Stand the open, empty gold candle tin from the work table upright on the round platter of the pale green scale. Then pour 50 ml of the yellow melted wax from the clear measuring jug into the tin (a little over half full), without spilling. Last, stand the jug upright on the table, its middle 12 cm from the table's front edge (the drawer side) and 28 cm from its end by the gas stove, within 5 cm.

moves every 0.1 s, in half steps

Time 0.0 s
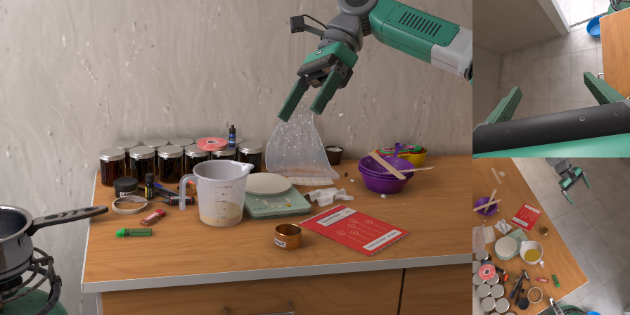C520 R528568491451571449463537585110e623540467

hold
R501500515504506503500
R503502535507516506500
R508504559511524508500
R509506573514530509500e545492509
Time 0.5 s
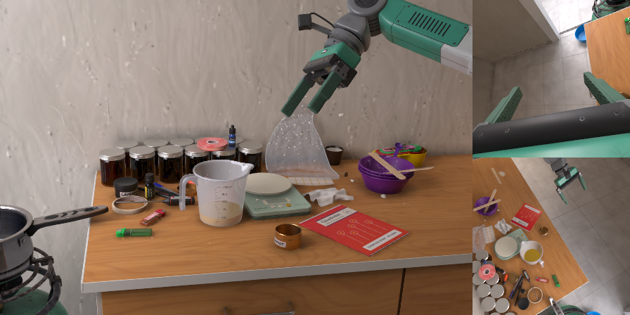C520 R529568500443571459473531591110e627539468

R510506580518532510500e543492507
R512506582519534508500e536494501
R511506584520534504500e523496497
R513508586520534502500e513498497
R513508586521532498500e505500495
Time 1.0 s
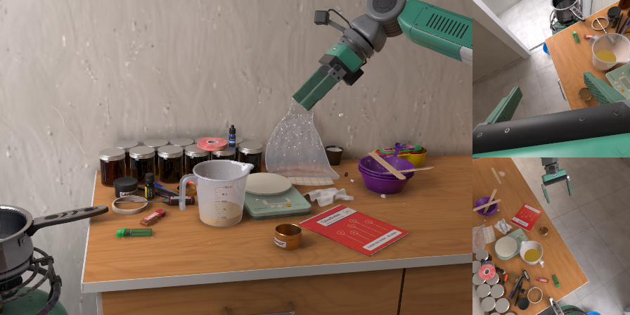C520 R532570522432573491501513599110e634538468

R516508583519532496500e497502495
R513504574518528493500e491502496
R513504564516524493500
R507504544511516494500
R504502519
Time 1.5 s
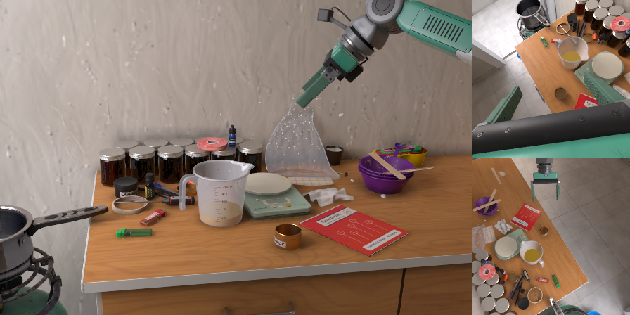C520 R535571537436576513520500598110e631539467

hold
R502500500500502500500
hold
hold
hold
R498506500
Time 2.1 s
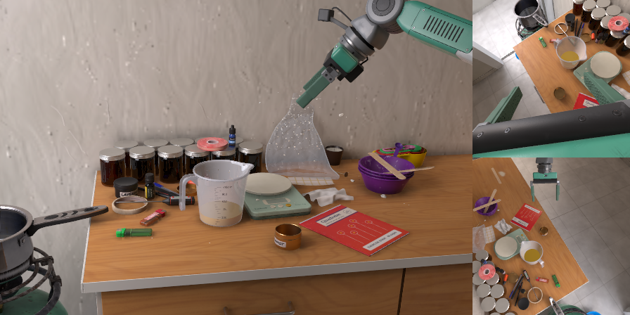C520 R536572538436576514522500598110e632539467

R498516500e502514502
R500524500e502528502
R502534500e502538500
R500540500e500540500
R500550500e502542498
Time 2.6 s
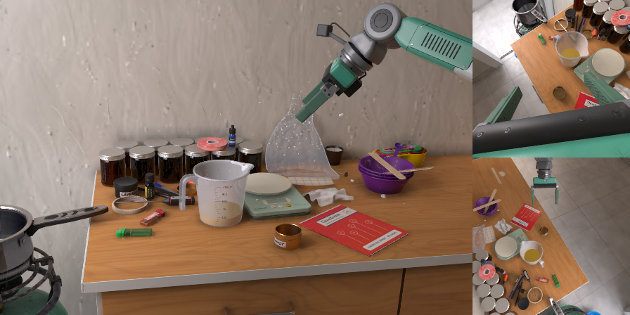C520 R535580538436576514521500598110e632545467

R500552500e502542498
R500548500e500542500
R500542500e500542500
R500540500e500542500
R500542500e500542500
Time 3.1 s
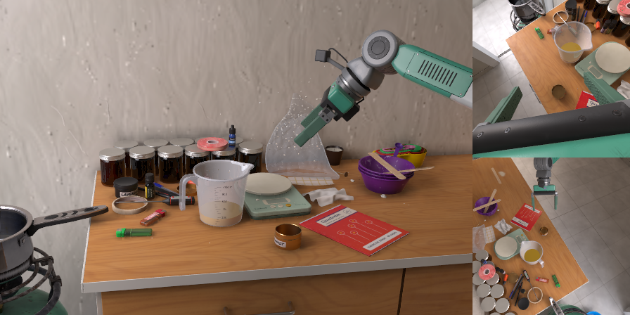C520 R536592538436576514521500598110e632556467

R500540500e500542500
R500542500e500542500
R500542500e500542500
R500544500e500542500
R500542500e500542500
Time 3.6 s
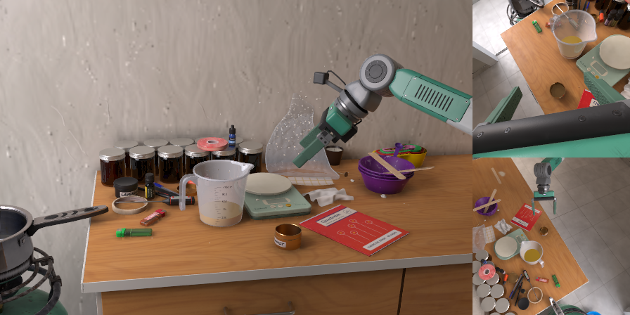C520 R535604538436576514521500598110e632567467

R500538500e500542500
R500542500e500544500
R500544500e500544500
R500544500e500544498
R500542500e500544500
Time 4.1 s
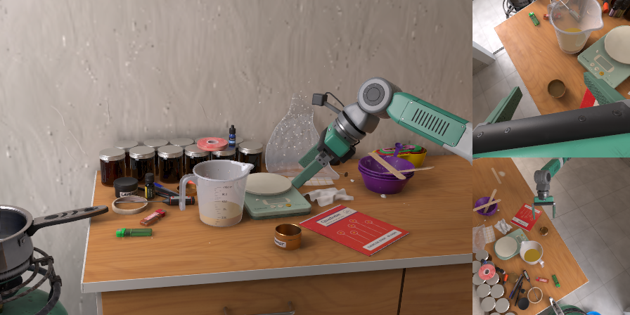C520 R536615538436576514521500598110e632579467

R500544500e500544500
R500542500e500544500
R500544500e500544500
R500542500e500544500
R500544500e500544500
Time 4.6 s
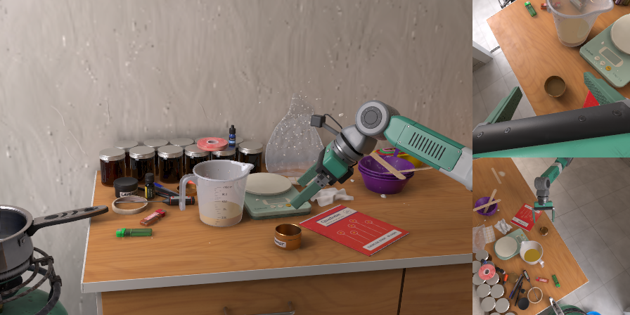C520 R536626538436576514521500598110e632590467

R500540500e500544500
R500534500e500544500
R500526500e500536500
R500514500e500520500
Re500506500
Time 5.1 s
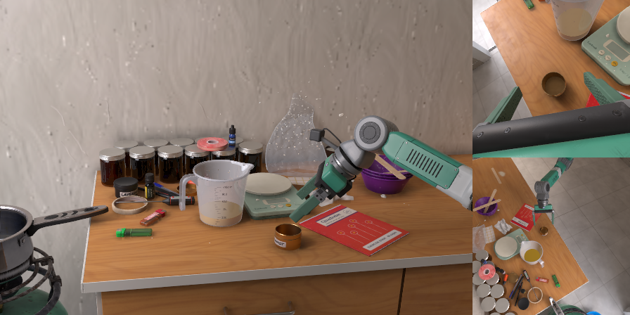C520 R535633538436576514522500598110e632600467

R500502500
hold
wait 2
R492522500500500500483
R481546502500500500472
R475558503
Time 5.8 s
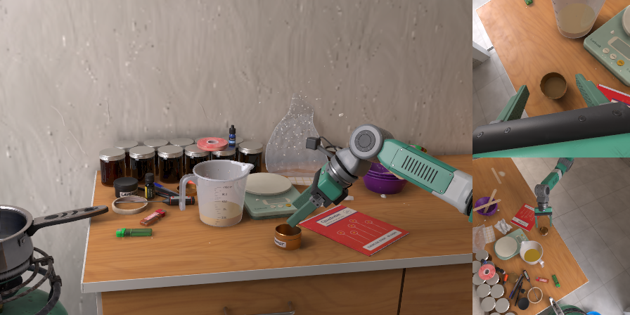C520 R533639538436576514521500598082e630600466

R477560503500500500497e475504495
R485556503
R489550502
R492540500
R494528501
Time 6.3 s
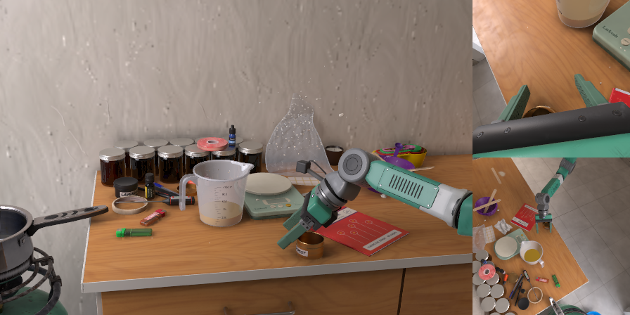C520 R529652538436576514521500598080e623601465

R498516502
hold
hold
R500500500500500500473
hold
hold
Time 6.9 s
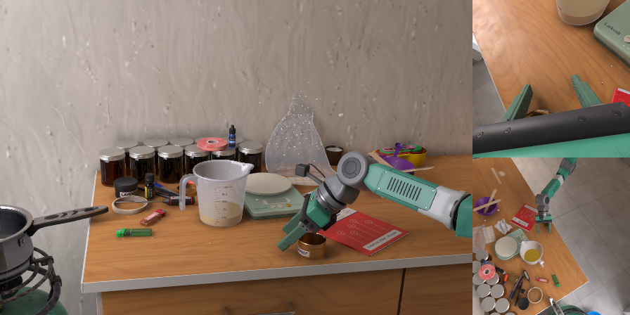C520 R529653539436576514521500598059e622601464

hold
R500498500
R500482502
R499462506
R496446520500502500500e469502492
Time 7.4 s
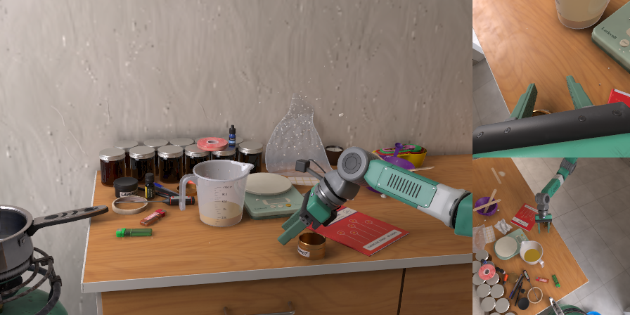C520 R529649539436576514521500598053e621602464

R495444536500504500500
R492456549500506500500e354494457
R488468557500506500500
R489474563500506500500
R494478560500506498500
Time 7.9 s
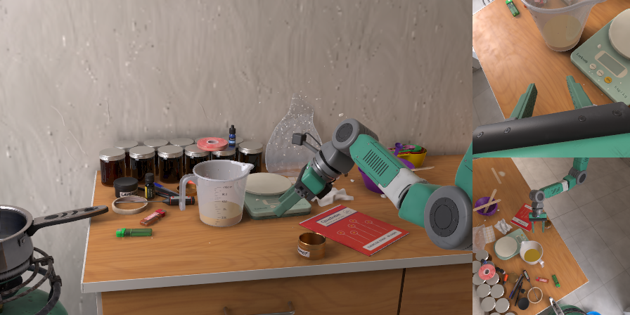C520 R527638552436575516526501597053e591599460

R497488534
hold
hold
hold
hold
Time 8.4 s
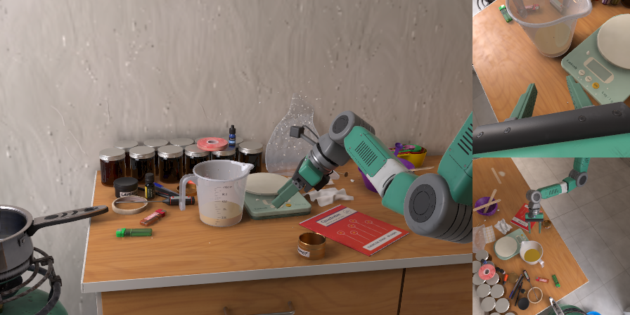C520 R527637556437576517527500596053e586597462

R517500475500498500513
R533500450500498500530
R542498447502496500500
R531494459e662518525
R526494464e669502543
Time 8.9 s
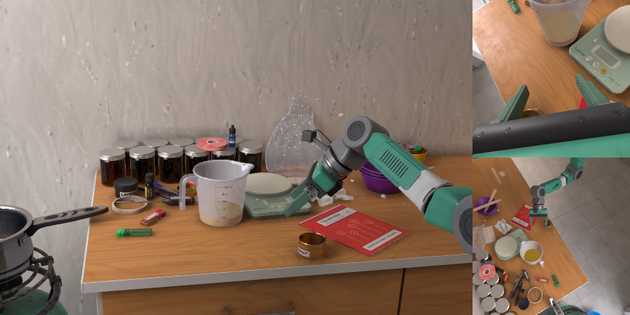C520 R533636547437576517525499597083e611602461

R532500455498496502516e648490537
R537500440
R542498433500494502511
R547500432
R538500443500496502500e579474492
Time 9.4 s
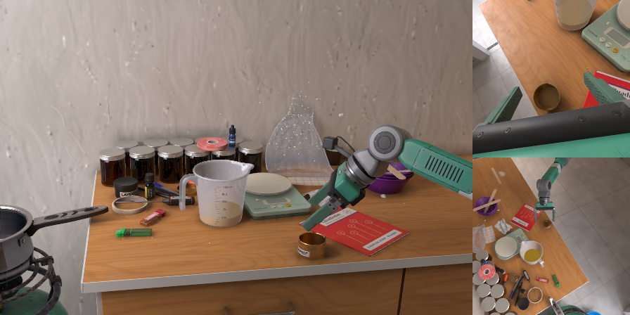C520 R543635532436576516523499597110e644597465

R519500465e546484495
Re516494499
hold
hold
hold
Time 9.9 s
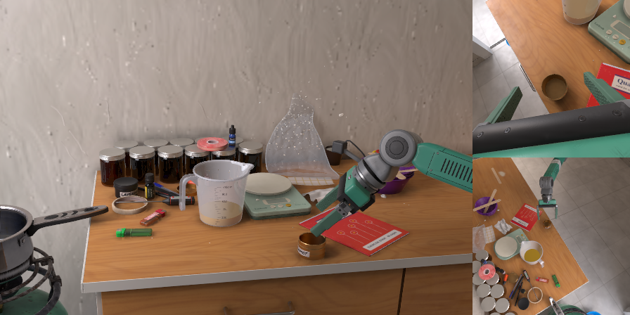C520 R545635528436575515522500598110e650595464

R494520501498500500482
R485540503498500500472
R481550504
R483552503500500500491e483506505
R489548502e489502506
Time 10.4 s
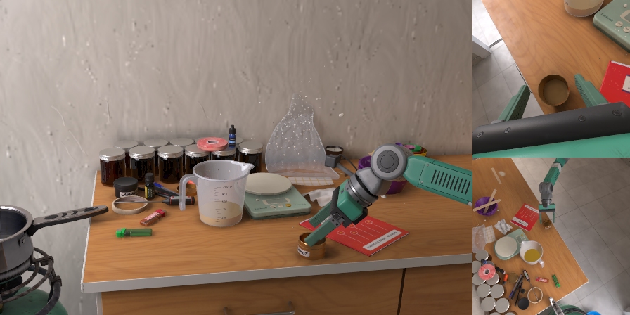C520 R542645528436575514521501598080e646597464

R493540503
R496532501
R496526499
R500516500
hold
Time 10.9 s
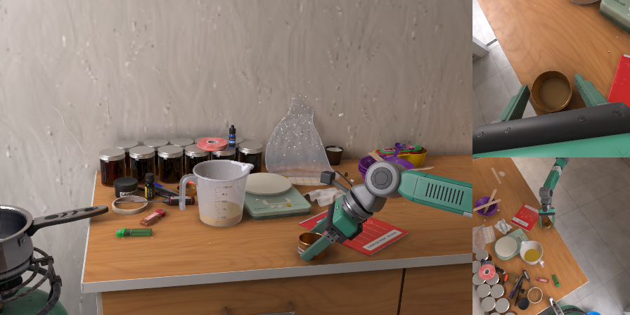C520 R541653529436575514521500598080e644597464

R500500502
R500498502500500498473
hold
hold
hold
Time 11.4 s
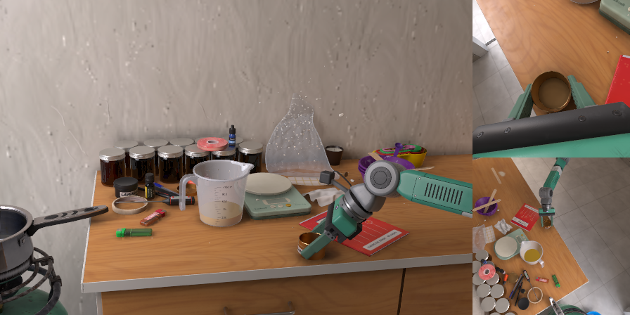C520 R541653529436576514521500598058e643597464

R500498500
R500482500500500500493
R499462504500500500504e505498503
R494448519500502500500e493502507
R488444536500504500500
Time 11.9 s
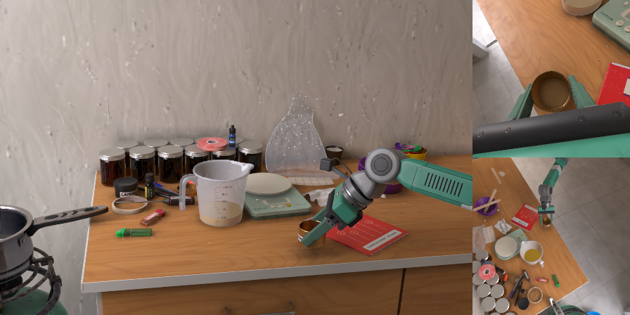C520 R540645531436576515522500597058e643597465

R483452554500506502500
R481464561502508500500
R484474560502508500500e419516496
R486482550500508500500e418512493
R492490531e444506493
